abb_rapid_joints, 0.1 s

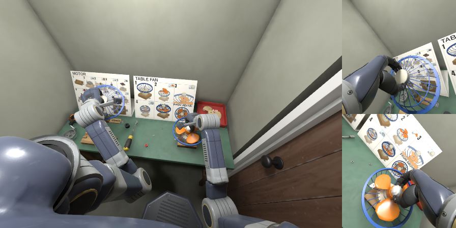R joints -45 24 23 90 -5 -75 -7, 497 32 147, 0 0 -100, 88 47 0, 26, tips 15 25 124, 24 66 125, 6 67 125, -10 40 59, -21 39 54. L joints -17 16 64 119 -3 -56 -8, 437 499 291, 42 34 -84, -57 -62 -54, 38, tips 14 -20 124, 23 -73 125, 7 -72 126, -10 -43 56, -22 -42 51. Torso joints 705. Base. Camera 105 24 741, 60 18 -78, 29 -96 0
T_ROB_R: MoveAbsJ [-45.5,24.0,22.7,90.1,-5.3,-75.3,-6.5], vmax, fine, tool0;
T_ROB_R: g_MoveTo 26.0;
T_ROB_R: Set_thumb [14.6,25.4,123.8];
T_ROB_R: Set_index [23.9,66.1,124.9];
T_ROB_R: Set_middle [6.0,66.8,124.8];
T_ROB_R: Set_ring [-9.6,39.9,59.4];
T_ROB_R: Set_little [-21.0,39.3,53.7];
T_ROB_L: MoveAbsJ [-17.4,15.8,63.8,119.3,-3.5,-56.5,-8.0], vmax, fine, tool0;
T_ROB_L: g_MoveTo 37.6;
T_ROB_L: Set_thumb [14.2,-19.7,124.3];
T_ROB_L: Set_index [23.5,-73.0,125.2];
T_ROB_L: Set_middle [7.0,-71.6,125.6];
T_ROB_L: Set_ring [-10.3,-42.7,56.0];
T_ROB_L: Set_little [-22.0,-42.0,50.7];
Set_torso [705.2];
Set_base [0.0,0.0,0.0];

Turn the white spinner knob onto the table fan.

T_ROB_R: MoveAbsJ [-52.7,25.7,22.1,87.7,-26.3,-78.0,25.9], vmax, fine, tool0;
T_ROB_R: g_MoveTo 11.5;
T_ROB_R: Set_thumb [17.6,48.2,116.8];
T_ROB_R: Set_index [22.1,55.8,122.0];
T_ROB_R: Set_middle [5.7,54.8,120.5];
T_ROB_R: Set_ring [-9.6,40.5,57.6];
T_ROB_R: Set_little [-21.0,40.2,52.1];
T_ROB_L: g_MoveTo 22.3;
T_ROB_L: Set_thumb [18.8,-62.7,107.4];
T_ROB_L: Set_index [21.1,-50.0,117.9];
T_ROB_L: Set_middle [6.3,-52.3,118.4];
T_ROB_L: Set_ring [-10.4,-43.0,55.9];
T_ROB_L: Set_little [-21.5,-41.6,50.9];
Set_base [-0.1,0.0,0.0];
